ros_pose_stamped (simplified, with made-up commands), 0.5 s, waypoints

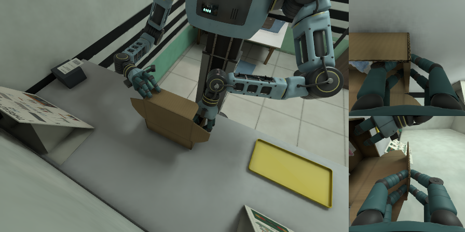R 473 -84 205, 36 93 0, 2 0 100, 0, tips 19 -3 130, 19 10 131, -19 8 130, -19 -6 131. L 434 97 47, 34 -1 -94, 2 100 0, 3, tips 18 10 130, 19 -10 131, -19 -9 131, -19 11 130. Base. Camera 793 179 653, -50 -28 -82, -48 88 -1
right_pose: {position: {x: 0.4733, y: -0.0844, z: 0.2053}, orientation: {x: 0.137, y: 0.695, z: 0.695, w: 0.121}}
right_gripper: {position: 0.0000}
right_thumb: {thumb_x: 0.0187, thumb_y: -0.0029, thumb_z: 0.1297}
right_index: {index_x: 0.0186, index_y: 0.0103, index_z: 0.1312}
right_middle: {middle_x: -0.0186, middle_y: 0.0079, middle_z: 0.1298}
right_ring: {ring_x: -0.0186, ring_y: -0.0055, ring_z: 0.1311}
left_pose: {position: {x: 0.4339, y: 0.0967, z: 0.0473}, orientation: {x: 0.010, y: 0.985, z: -0.002, w: 0.175}}
left_gripper: {position: 0.0034}
left_thumb: {thumb_x: 0.0184, thumb_y: 0.0101, thumb_z: 0.1304}
left_index: {index_x: 0.0186, index_y: -0.0095, index_z: 0.1310}
left_middle: {middle_x: -0.0186, middle_y: -0.0092, middle_z: 0.1310}
left_ring: {ring_x: -0.0186, ring_y: 0.0106, ring_z: 0.1303}
base: {forward: 0.0000, left: 0.0000, turn_left: 0.000}

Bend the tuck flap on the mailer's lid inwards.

right_pose: {position: {x: 0.4743, y: -0.0848, z: 0.1978}, orientation: {x: 0.071, y: 0.683, z: 0.702, w: 0.187}}
right_thumb: {thumb_x: 0.0186, thumb_y: 0.0094, thumb_z: 0.1233}
right_index: {index_x: 0.0186, index_y: -0.0157, index_z: 0.1162}
right_middle: {middle_x: -0.0186, middle_y: -0.0121, middle_z: 0.1181}
right_ring: {ring_x: -0.0186, ring_y: 0.0196, ring_z: 0.1150}
left_pose: {position: {x: 0.4340, y: 0.0969, z: 0.0469}, orientation: {x: 0.010, y: 0.985, z: -0.002, w: 0.175}}
left_gripper: {position: 0.0000}
left_thumb: {thumb_x: 0.0184, thumb_y: -0.0047, thumb_z: 0.1231}
left_index: {index_x: 0.0186, index_y: 0.0144, index_z: 0.1181}
left_middle: {middle_x: -0.0186, middle_y: 0.0149, middle_z: 0.1182}
left_ring: {ring_x: -0.0186, ring_y: -0.0104, ring_z: 0.1190}
base: {forward: -0.0001, left: 0.0000, turn_left: 0.000}
